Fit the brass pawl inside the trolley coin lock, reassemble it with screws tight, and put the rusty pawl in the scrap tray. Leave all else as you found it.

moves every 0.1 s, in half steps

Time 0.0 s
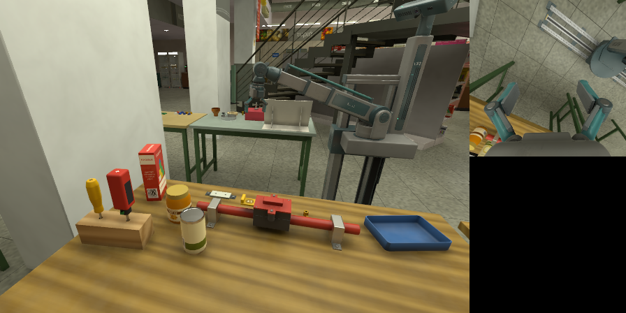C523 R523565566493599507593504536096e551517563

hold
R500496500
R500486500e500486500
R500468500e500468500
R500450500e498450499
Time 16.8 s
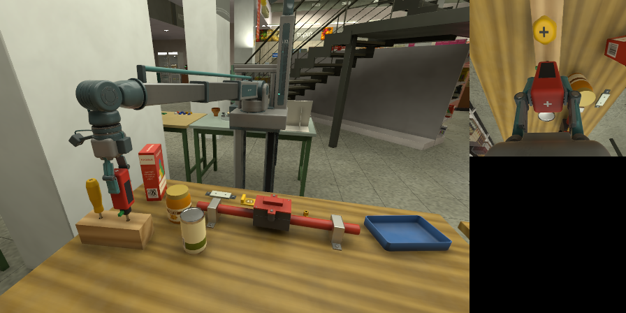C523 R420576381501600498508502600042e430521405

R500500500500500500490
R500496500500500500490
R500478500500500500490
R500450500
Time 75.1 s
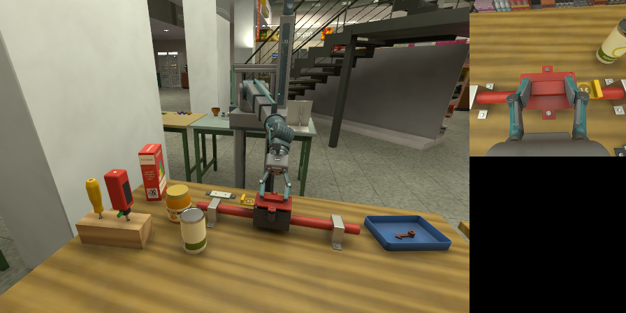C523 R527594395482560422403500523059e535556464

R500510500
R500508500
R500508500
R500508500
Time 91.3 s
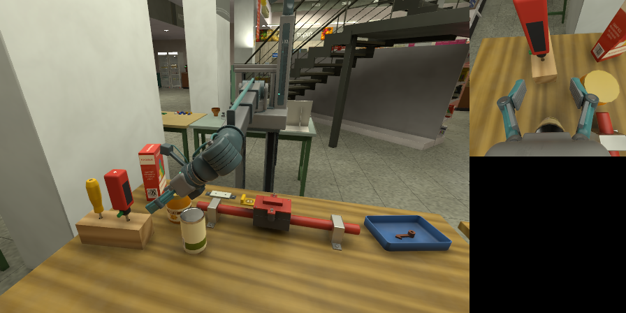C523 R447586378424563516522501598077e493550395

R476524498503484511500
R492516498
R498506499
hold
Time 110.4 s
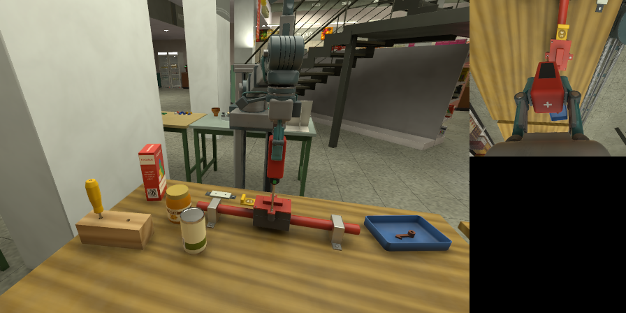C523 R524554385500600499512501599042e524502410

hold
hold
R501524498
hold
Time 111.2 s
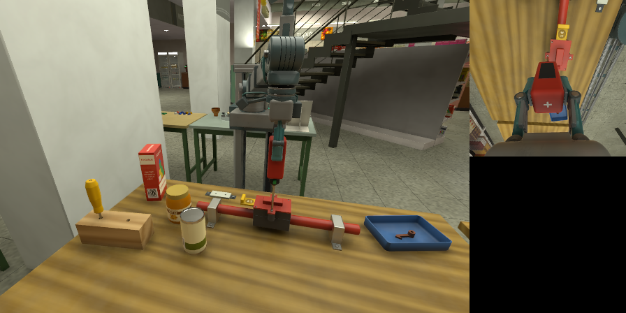C523 R524554385499600499512501599042e525502410

hold
R500524500
R501524498
R501524498
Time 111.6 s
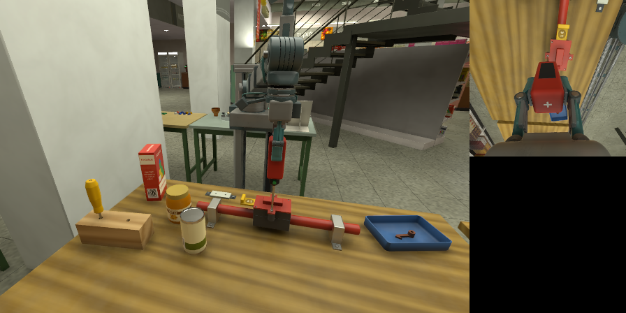C523 R524554385500600499512501599042e524502410

hold
hold
R501524498
hold
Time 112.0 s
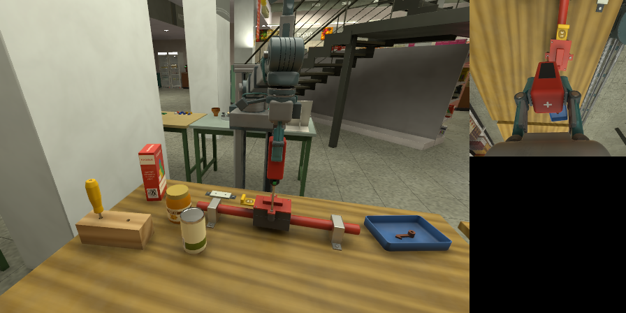C523 R524554385500600499512501599042e524502410

R501524498
hold
hold
R498524499
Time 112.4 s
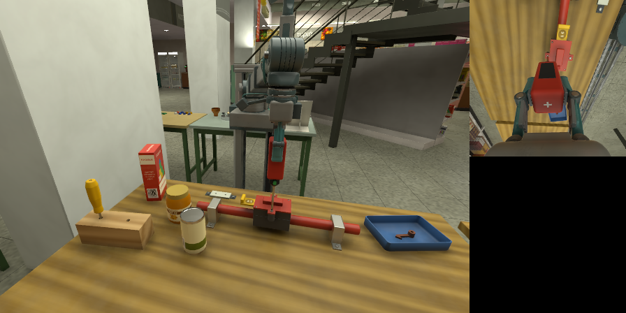C523 R524554385499600500511501599042e525502409

hold
hold
R500526500
hold
hold
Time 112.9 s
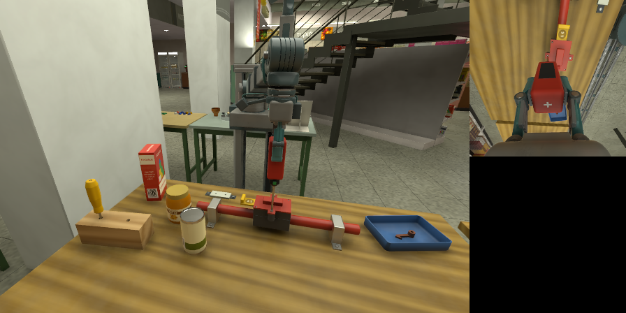C523 R524554385499600499511501599042e524502410

hold
R501514498503502499500
R501504498503500499500
R500494500
R501480503
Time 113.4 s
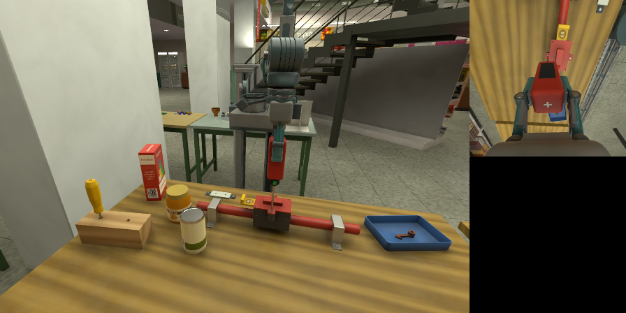C523 R524554385500600500511500599041e524502410

R496454502501502498500
R486426501502504497500
R443428495
R397448491501504498500
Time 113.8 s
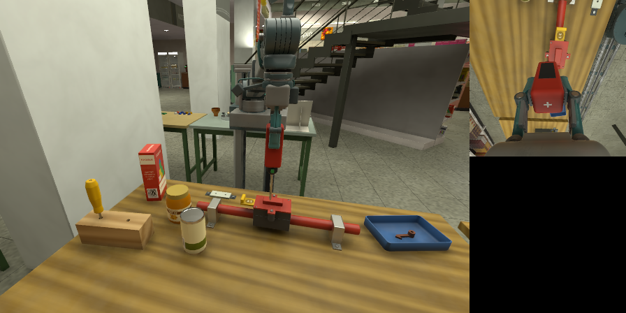C523 R522546385501600501512499599041e522494409

R357472491
R340486493
R333494493
R331498492
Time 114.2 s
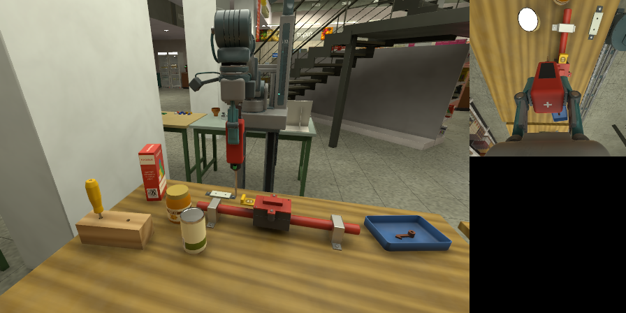C523 R494542383501600501513499599041e499491407

R329500491
R329500491
R329500491
R331500492
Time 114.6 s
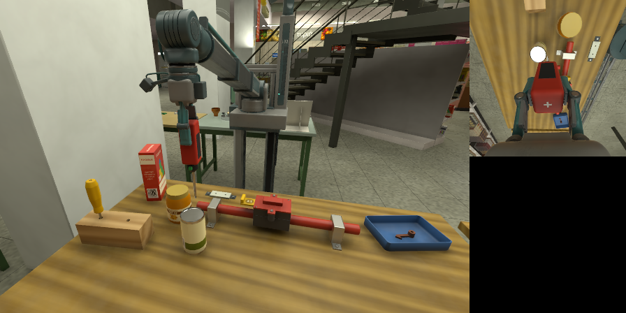C523 R470543382501600501513499599041e474491405

R331500492
R331498492
R331498492
R336502493
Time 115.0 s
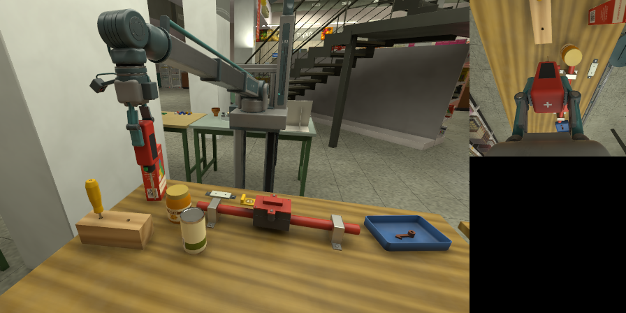C523 R438543380501600501513499599041e449491403

R362520494
R394538496
R437554498
R470558499
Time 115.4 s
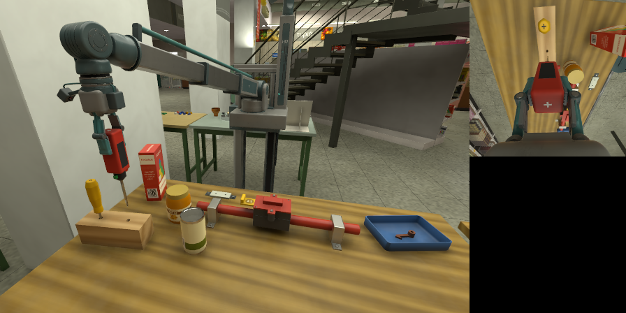C523 R421549380501600501513499599041e431496402

R490556501
R500548500
R502530501
R502516501
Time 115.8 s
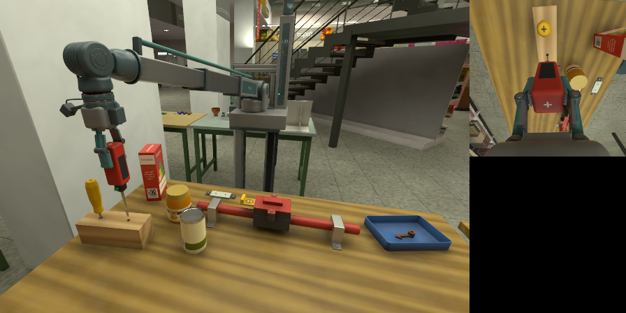C523 R421557380501600501513499599041e430504402

hold
hold
hold
R498508499
R497524498
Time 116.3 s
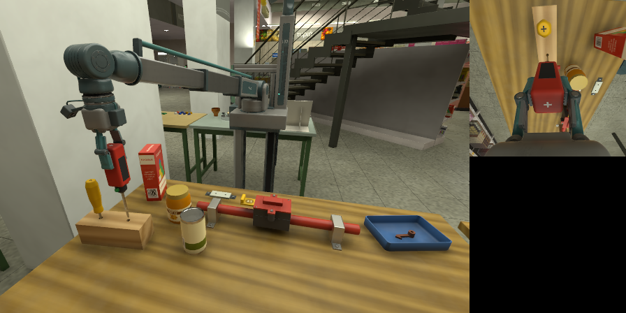C523 R421558380501600501513499599041e430505402

R497548498
R498564499
R500570500
R499568502
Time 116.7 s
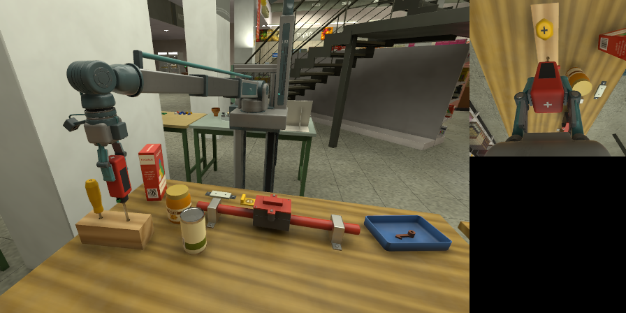C523 R420566379501600501513499599041e430513402

R500556500
R500540500
R500522500
R500508500
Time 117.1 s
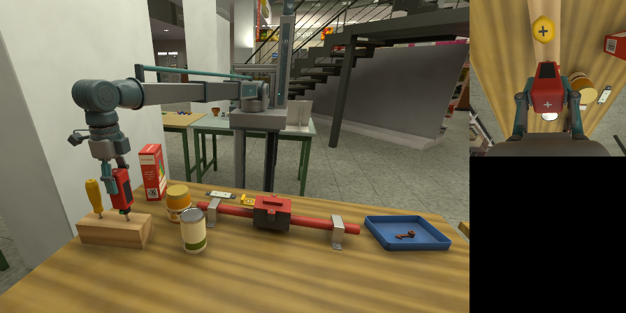C523 R420576379501600501513499599041e430521402

hold
hold
R500500500498500499524
hold
hold
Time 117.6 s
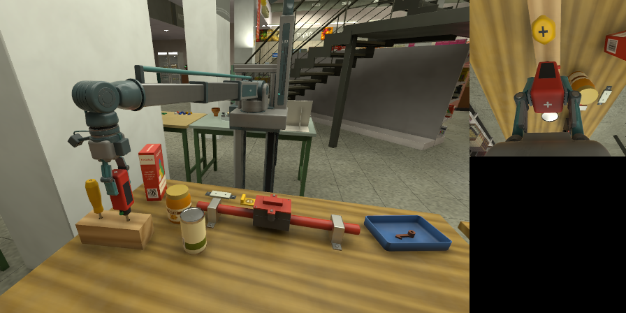C523 R420576379501600501513499599045e429521402

hold
hold
hold
R503498502
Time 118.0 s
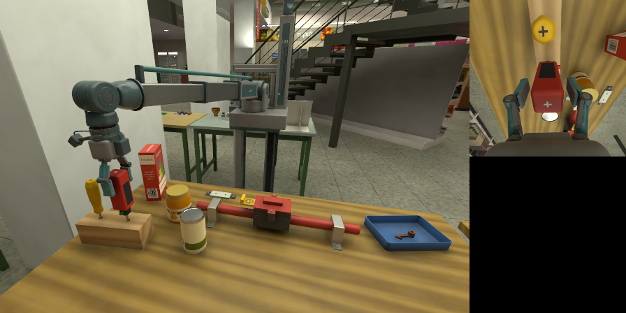C523 R420576379502600500513499599066e429521402

R514490499
R532480497501500503530
R557464494500494507500
R577452491499486513500
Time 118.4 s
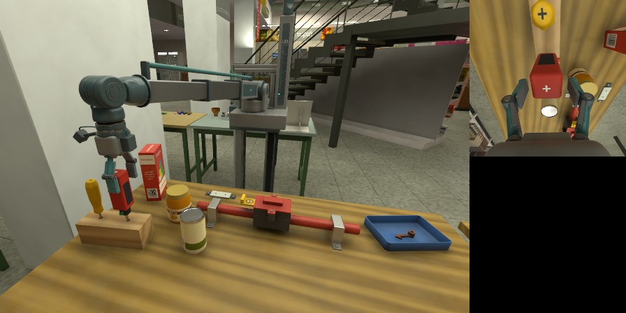C523 R426572379499600501512500599074e434518402

R589448489498472527500
R592448489497460537500
R583454488496456544500
R571460490497458542500
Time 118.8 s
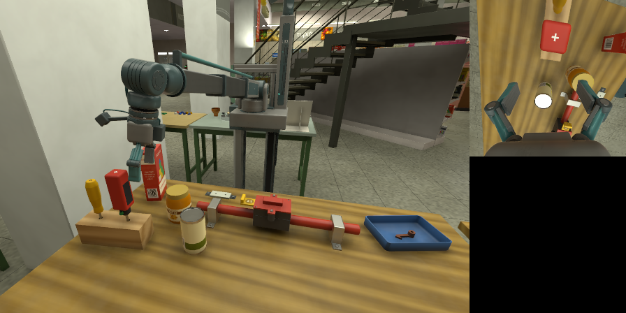C523 R440564377480598497491502600096e456512402

R552470493497466533500
R538480494499476525500
R523488497498486515500
hold
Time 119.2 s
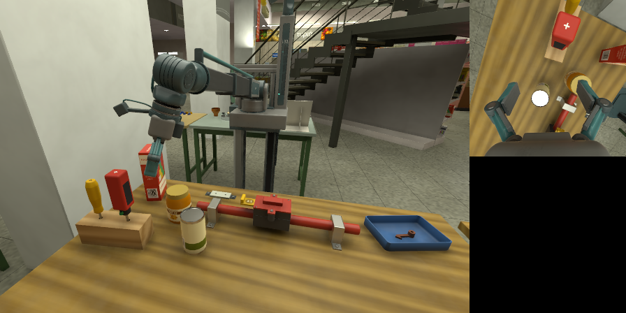C523 R446561376468594492478500597096e471510404

hold
hold
hold
hold
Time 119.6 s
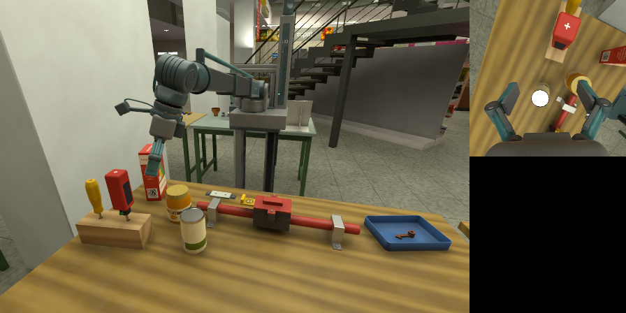C523 R447560376467594492477500597096e472510405

hold
hold
hold
hold
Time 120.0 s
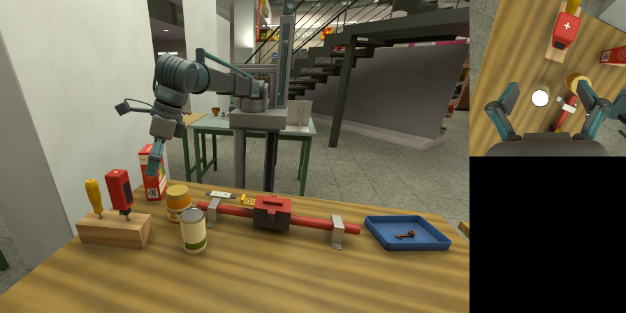C523 R447560376467594492477500597096e472510405

done
